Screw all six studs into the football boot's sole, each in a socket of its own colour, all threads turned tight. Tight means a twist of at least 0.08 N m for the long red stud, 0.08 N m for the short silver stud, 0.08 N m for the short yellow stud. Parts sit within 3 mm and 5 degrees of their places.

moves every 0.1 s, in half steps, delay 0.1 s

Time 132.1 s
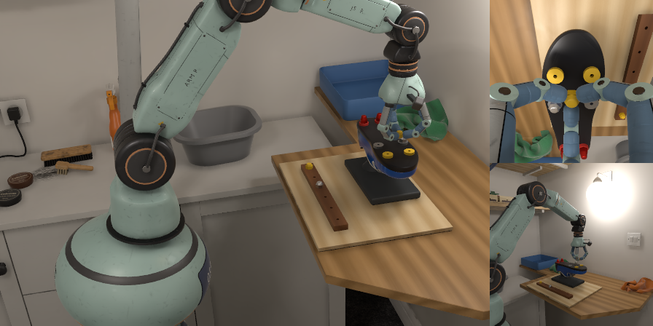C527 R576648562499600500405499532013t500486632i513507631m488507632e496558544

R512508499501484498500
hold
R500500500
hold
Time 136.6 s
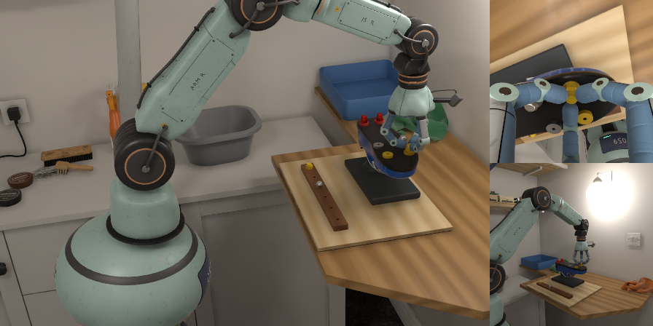C527 R580654562500600500432500426011t500487631i512506631m487506632e500561544

Rt500502500i497499499m503498499
R500498500t500500499i499500499m501499499
R500498500500494500500t500499499i501501499m499501499
R500498500500452500500t500497499i503502499m497502499
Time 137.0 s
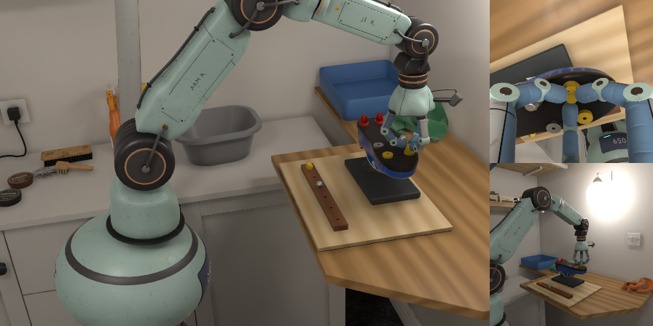C527 R580654562500600500433500426011t500487632i512507632m487506632e500561544

R500498500497408501500t500497500i503501500
R500500500497388501500t500497501m498502501
R500500500500386500500t500498501i502501501
R500500500500386500500
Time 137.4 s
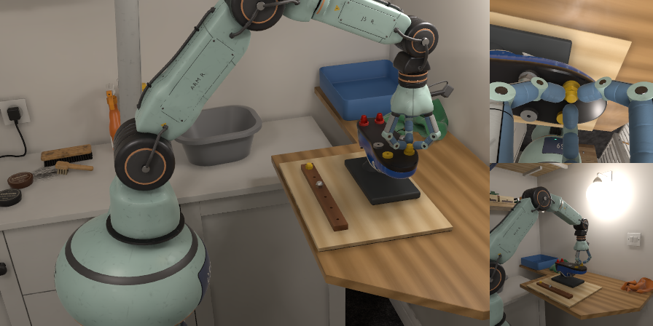C527 R580654562500600499494499400017t500483632i515508631m485508632e500561544

R500500500499386502500i501501501m499501501
R500500500499384502500
R500500500500384500500t500499500
R500500500500384500500
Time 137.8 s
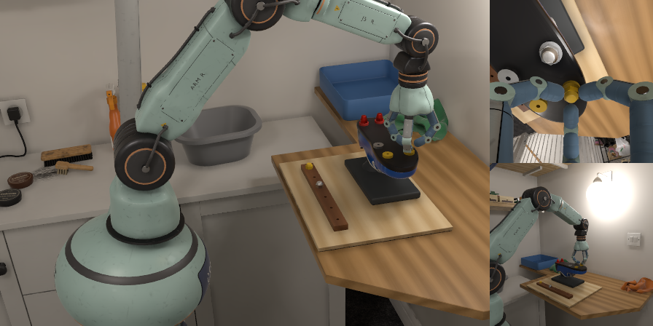C527 R580654562500600500572500431019t500483632i516509632m484509633e500561544

R500500500499384502500
R500500500499384502500
R500500500499382502500
R500500500500384500500
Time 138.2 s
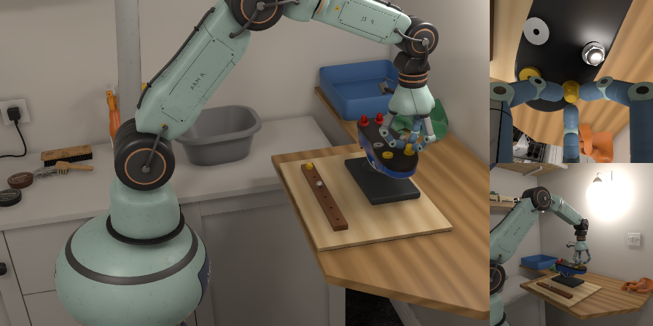C527 R580654562500600500599500511020t500482632i516509632m484509633e500561544

R500500500500384500500
R500500500500384500500
R500500500499384502500
R500500500497384501500
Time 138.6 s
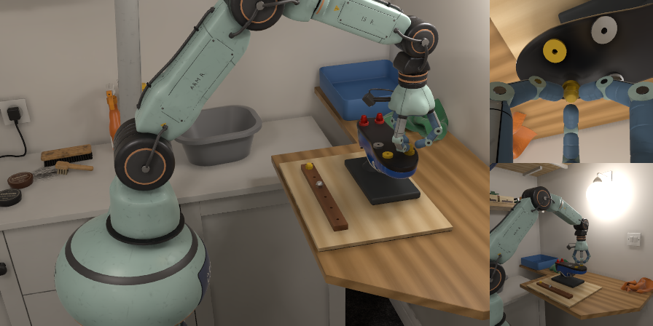C527 R580654562500600500555500584020t500482632i516509632m484509633e500561544

R500500500498384499500
R500500500500384500500
R500500500499384502500
R500500500499386502500
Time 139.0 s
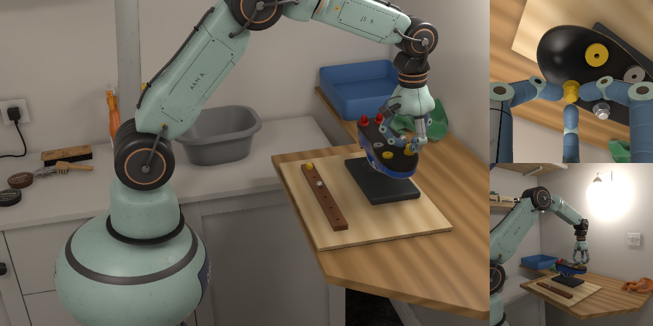C527 R580654562500600500471500596020t500482632i516509632m484509633e500561544

R500500500500386500500
R500502500500386500500
R500504500500392500500t500505500i496498500m505498500
R500502500500430500500
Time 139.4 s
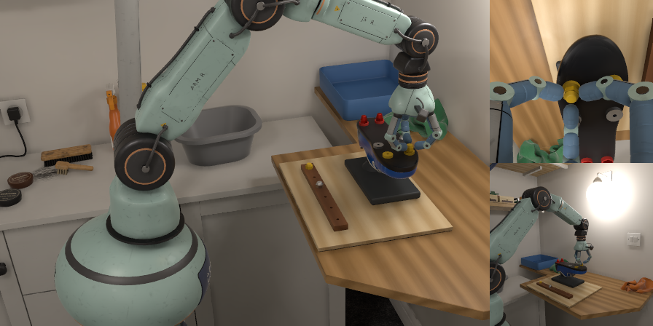C527 R580654562500600500408500540020t500482632i516509632m484509633e500561544

R500500500500468500500i496498500m505498500
Rt500504501i496498500m505497500
Rt500499500i499500500m501499499
Rt500501499i497498498m503498497
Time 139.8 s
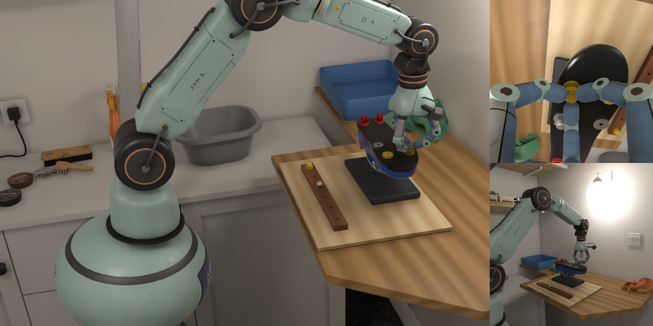C527 R580654562500600500402500518011t500487633i512507633m488507634e500562544

Rt500502497i495497496m505497495
hold
Ri496498497m505498497
R500502500500526500500
R500502500500572500500
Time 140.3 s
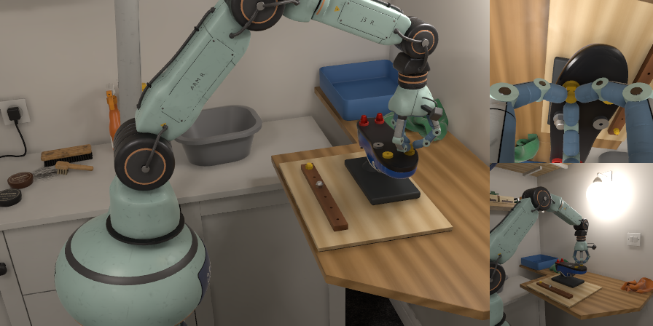C527 R580654562500600500402500518011t500486632i512506632m489506632e500561544

R500502500500604500500t500502499
R501502498500614500500
R501502498500614500500
R500502500500614500500
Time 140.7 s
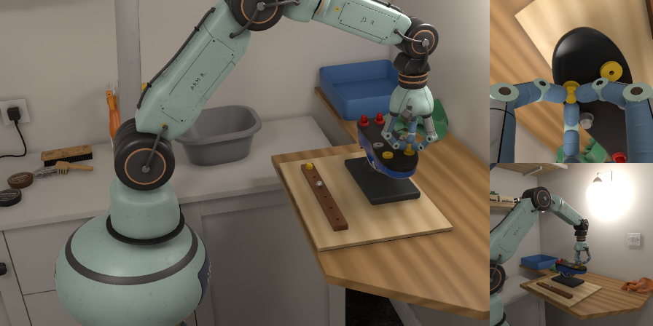C527 R580654562500600500435500576011t500486632i512506632m489507632e500562544

R500502500501616498500
R500502500501618498500
R500502500500618500500
R500502500502614501500
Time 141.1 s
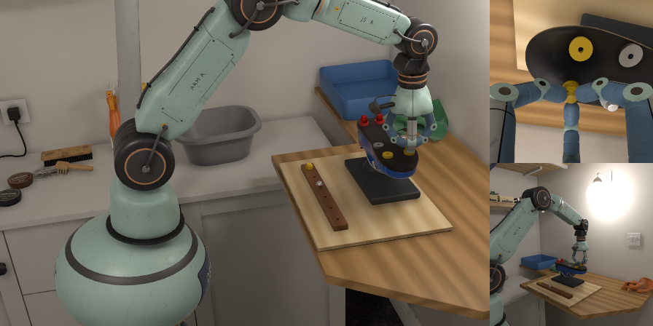C527 R580654562501600500517500599011t500486632i512506632m489507632e500561544

R500502500502614501500
R498502499500616500500
R500502500500614500500t500503498i494498497m505496497
R500502500501616498500
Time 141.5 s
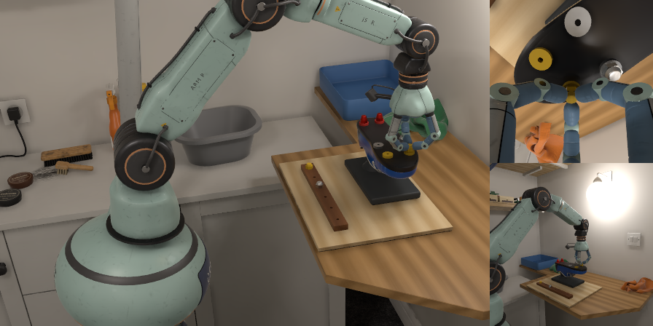C527 R580654562500600500591500542011t500486632i512506632m489507632e501562544

R500502500501618498500
R500502500500614500500
R500502500500616500500
R500502500501618498500
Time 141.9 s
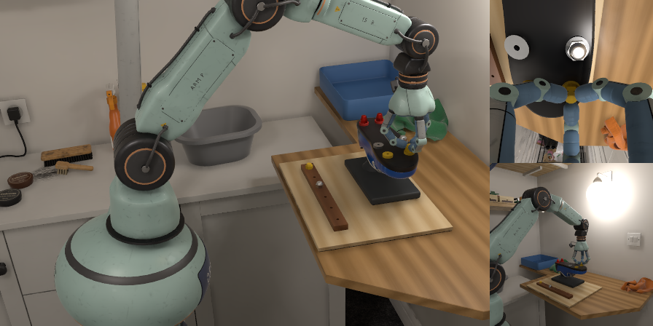C527 R580654562500600500590500456011t500486632i512506632m489506632e501562544

R499502502501614498500
R500502500501614498500
R500502500500616500500
R500502500500614500500
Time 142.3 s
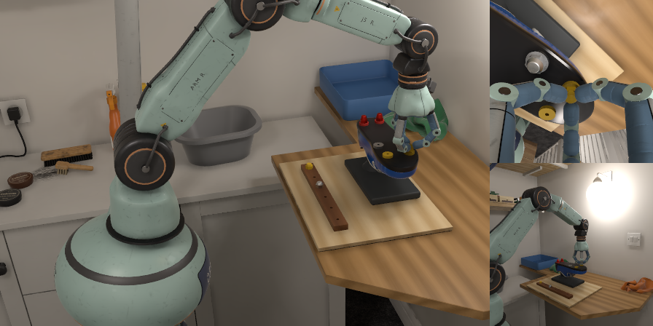C527 R580654562500600500524500403011t500486632i512506632m489506632e500561544

R500502500501614498500
R500502500501616498500
R502502501501592498500t500502499i497499498m502498498
R502500501500548500500t500501500i499500500m501500500
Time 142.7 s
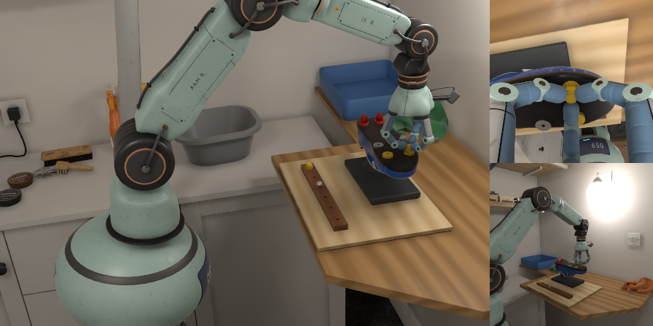C527 R580654562500600500450500413011t500486632i512506632m489506632e500562544

R502498501500518500500t500498500i502501500m498501500
Rt500496500i504502500m497502500
R500500500t500497500
R500500500500500500500t500498500m497502500
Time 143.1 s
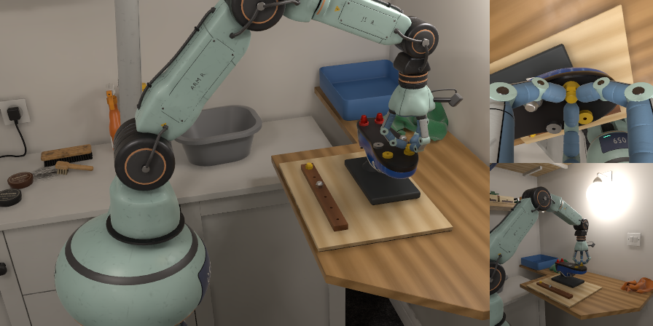C527 R580654562500600500432500426016t500484632i514507632m487508632e500562544

Ri501501500
R500500500500474500500
R500500500500428500500t500499501
R500500500500396500500
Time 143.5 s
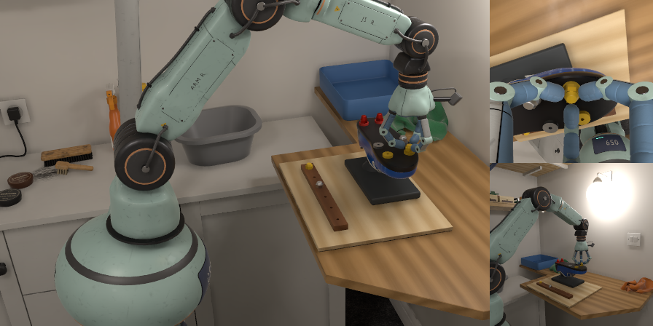C527 R580654562500600500444500417019t500483632i515509632m485509632e500562544

R500500500499384502500
R500500500499384502500
R500500500500384500500
R500500500500384500500
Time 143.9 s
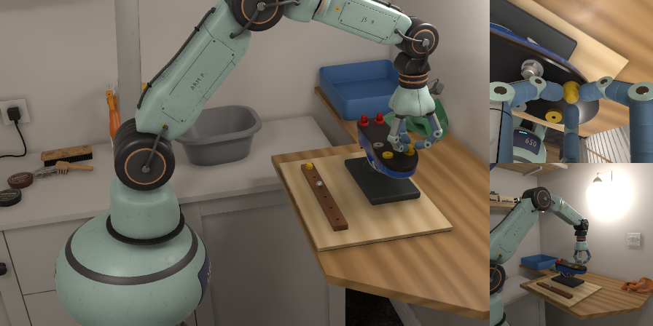C527 R580654562500600500526500404020t500482633i515509632m484509632e501562544

R500500500500386500500
R500500500499384502500
R500500500499384502500
R500500500500384500500
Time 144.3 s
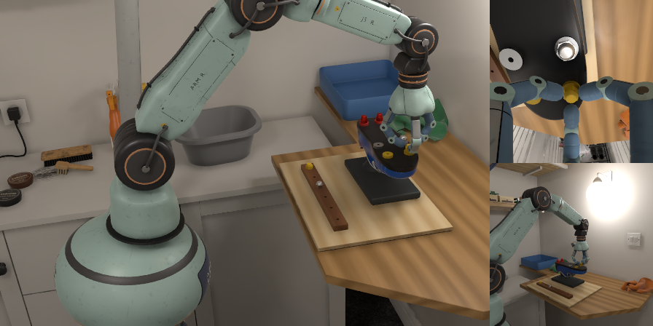C527 R580654562500600500586500448020t500482633i515509632m484509632e500561544

R500500500500384500500
R500500500499384502500
R500502500499386502500
R500500500500386500500
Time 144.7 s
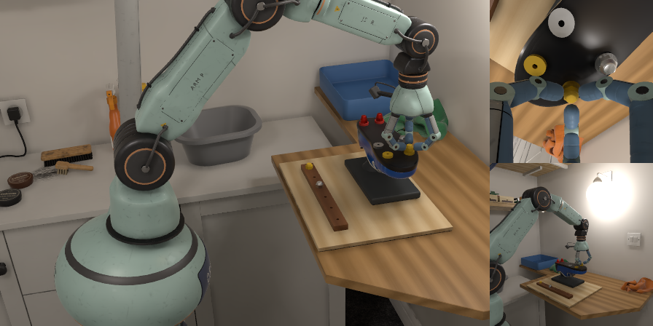C527 R580654562500600500590500543020t500482633i515509632m484509632e500562544

R500500500500386500500
R500500500498384499500
R500500500498386499500
R500500500499384502500
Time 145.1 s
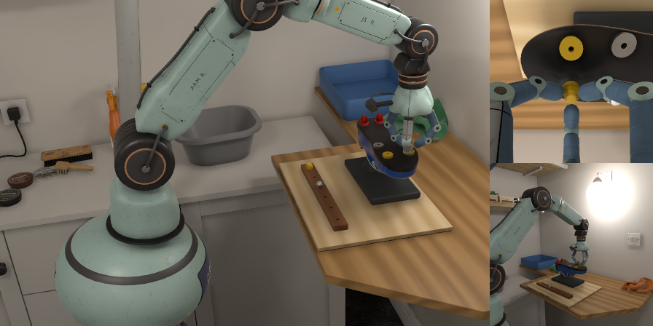C527 R580654562500600500535500594020t500482633i515509632m484509632e500561544

R500500500499384502500
R500500500500384500500
R500500500500384500500
R500500500500384500500
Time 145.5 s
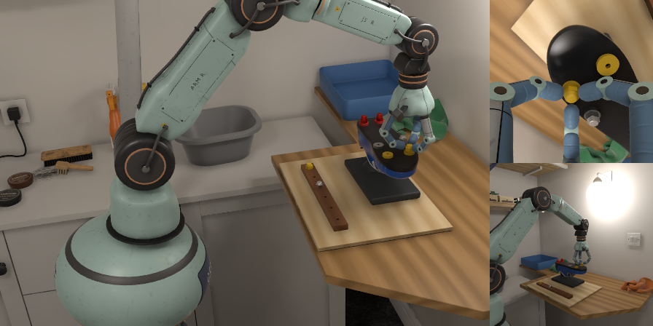C527 R580654562500600500451500587020t500482633i515509632m484509632e500561544

R500502500500386500500
R500504500498408499500t500505500i496498500m504497500
R500502500498450499500
R500500500500482500500t500505500i496498500
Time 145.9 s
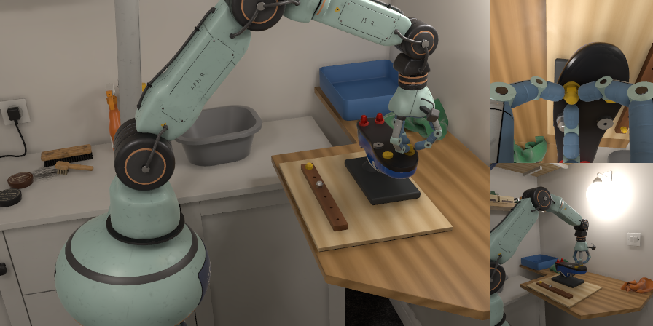C527 R580655562500600500402500521016t500484633i514508632m486508633e500562544

Rt500505500i496498500m504498500
Rt500500499i499499499m501500499
Rt500502498i496498497m504498497
Rt500502497i495497496m505497496
Rt500504498
R500500500500508500500t500503498
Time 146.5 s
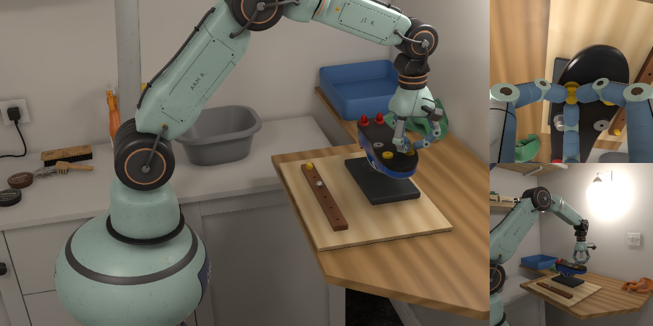C527 R580655562500600500402500518011t500487632i512507632m488507632e500562544

R500500500500548500500i496498498m504498498
R500502500500592500500t500502499
R500502500500610500500
R500502500500614500500t500503498i495497497m505497497
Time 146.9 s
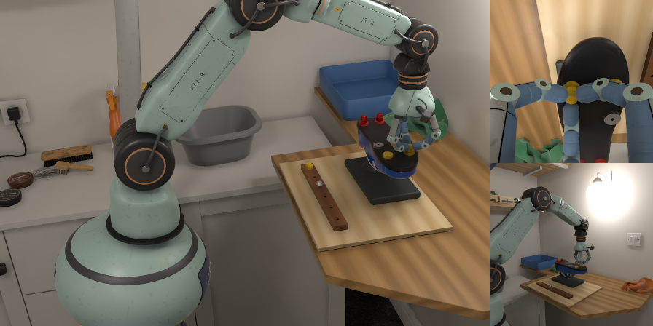C527 R580655562500600500409500542011t500487632i512507632m488507632e500562544

R500502500500616500500
R500502500500614500500
R500502500501616498500
R500502500501614498500
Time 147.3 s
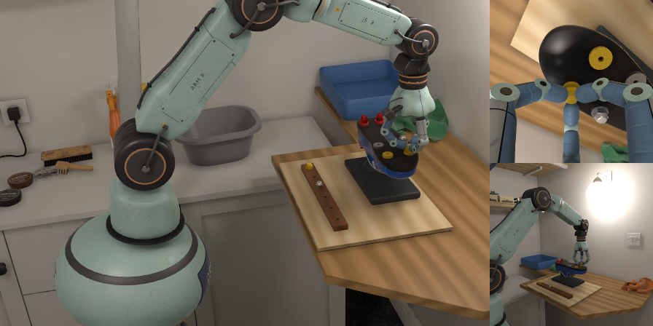C527 R580655562500600499484501599011t500487632i512507632m488507632e501562544

R500502500503618499500
R500502500502616501500
R500502500500616500500
R500502500500614500500
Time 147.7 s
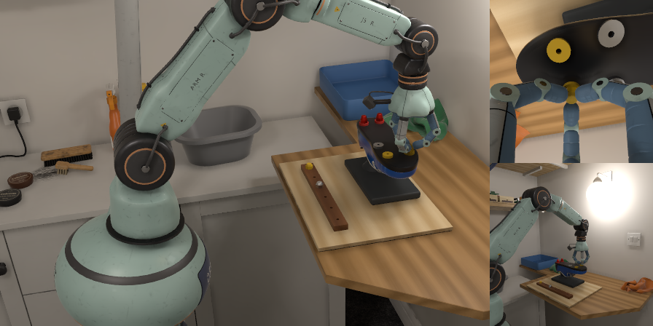C527 R580655562500600500557500582011t500487632i512507632m488507632e501562544

R500502500501616498500
R500502500501616498500
R500502500500616500500
R500502500502614501500
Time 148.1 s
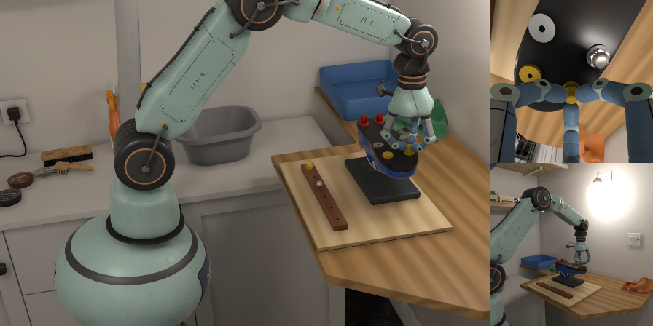C527 R580655562500600500600500498011t500487632i512507632m488507632e500561544

R500502500501614498500
R500502500501616498500
R500502500500614500500
R500502500500616500500
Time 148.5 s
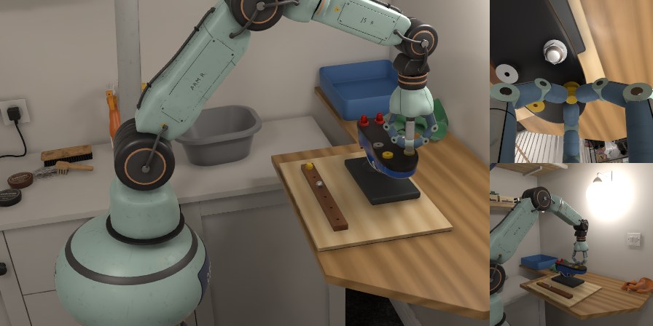C527 R580655562500600500571500430011t500487632i512507632m488507632e500562544

R500502500500614500500
R500502500501614498500
R500502500501614498500
R500502500500610500500t500503499i495498497m504497497
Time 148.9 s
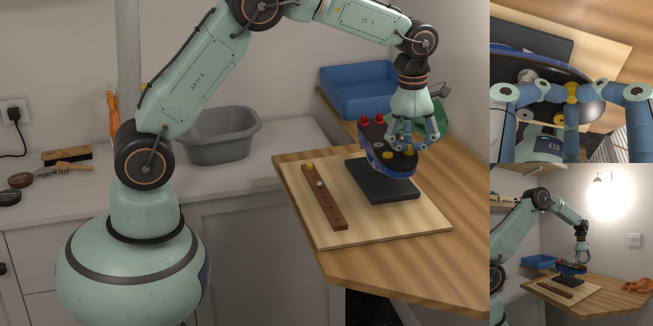C527 R580655562500600500492500400011t500487632i512507632m488507632e501562544

R500500500500572500500t500501499i498499499m501499499
R500498500500530500500t500499500i501501500m499501500
Rt500497500i503502500m497502500
R500500500500502500500t500496500i504502500m496502500
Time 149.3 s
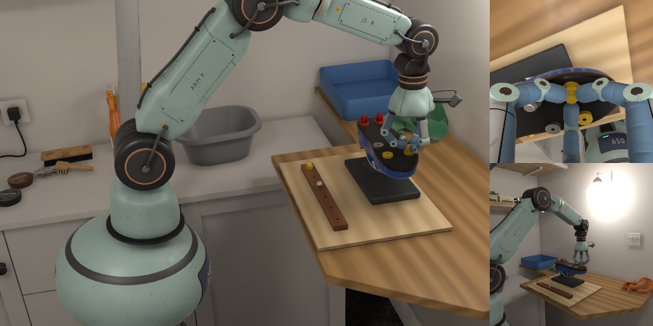C527 R580655562500600500433500426011t500486632i512507632m488507632e501562544

hold
hold
R500500500500450500500t500499500
R500498500500402500500
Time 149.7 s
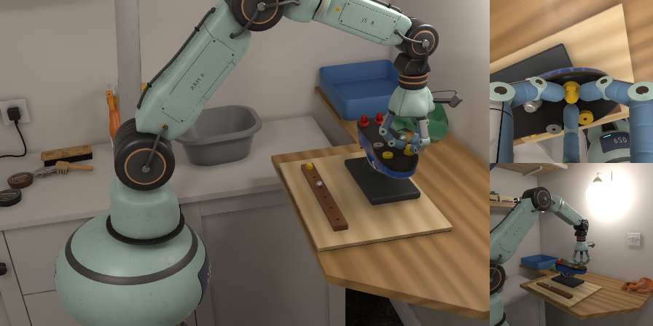C527 R580655562500600500432500427019t500483632i516508632m485508632e501562544

R500498500500386500500
R500500500500386500500
R500502500500384500500
R500500500500384500500
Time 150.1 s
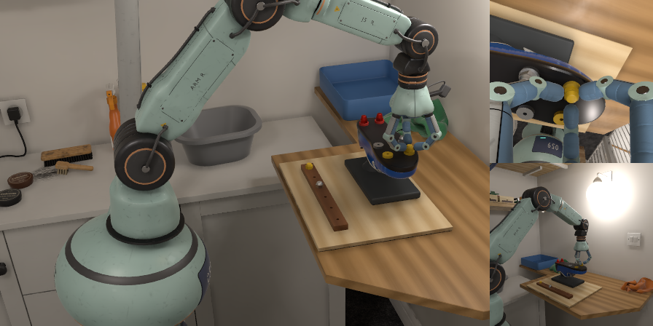C527 R580654562500600500504500400020t500482632i516509632m484509632e500562544

R500500500499384502500
R500500500499384502500
R500500500500384500500
R500500500500384500500
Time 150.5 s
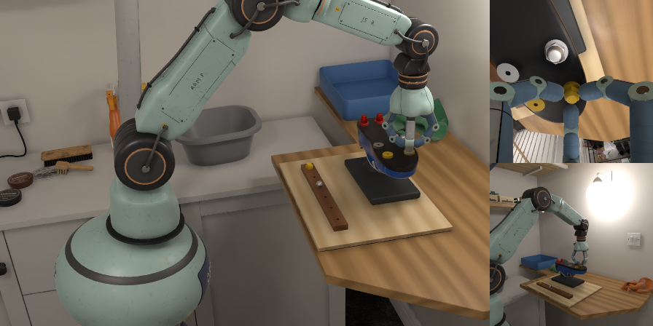C527 R580655562500600500572500431020t500482632i516509632m484509632e501562544

R500500500500384500500
R500500500500382500500
R501500498499384502500
R500500500497384501500
